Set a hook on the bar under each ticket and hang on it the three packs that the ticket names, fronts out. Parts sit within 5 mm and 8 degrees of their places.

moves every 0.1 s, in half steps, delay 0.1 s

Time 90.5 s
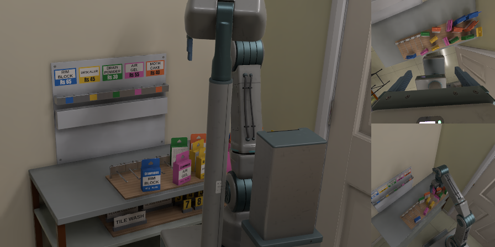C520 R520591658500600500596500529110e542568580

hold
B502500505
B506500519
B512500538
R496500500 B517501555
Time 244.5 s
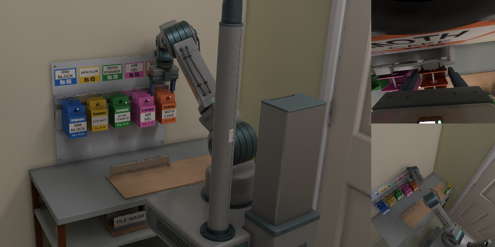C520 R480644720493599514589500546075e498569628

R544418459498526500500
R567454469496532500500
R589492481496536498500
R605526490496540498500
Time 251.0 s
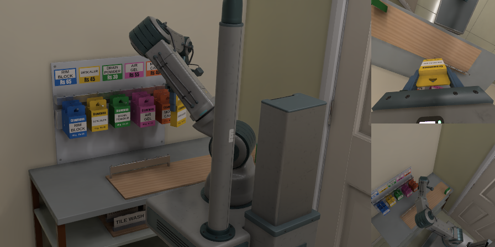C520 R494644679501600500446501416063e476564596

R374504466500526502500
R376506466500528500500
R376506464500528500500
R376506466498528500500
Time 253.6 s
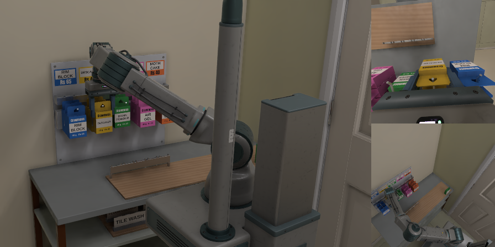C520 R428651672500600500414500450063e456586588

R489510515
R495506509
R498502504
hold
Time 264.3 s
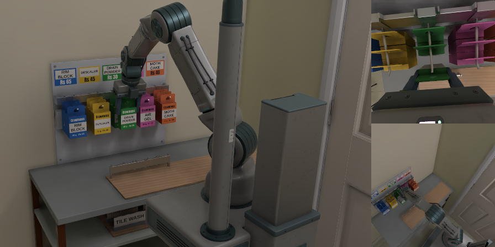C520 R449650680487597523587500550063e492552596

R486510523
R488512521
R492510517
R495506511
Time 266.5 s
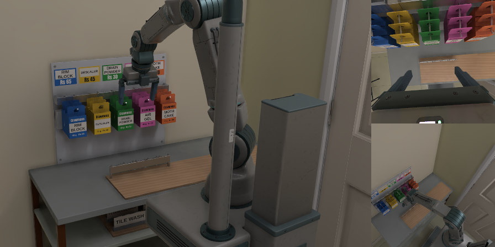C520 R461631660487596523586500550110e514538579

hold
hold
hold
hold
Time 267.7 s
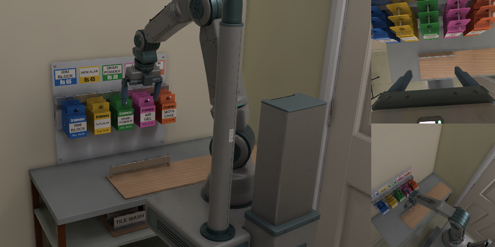C520 R463630656487597523586500550110e518537577

done
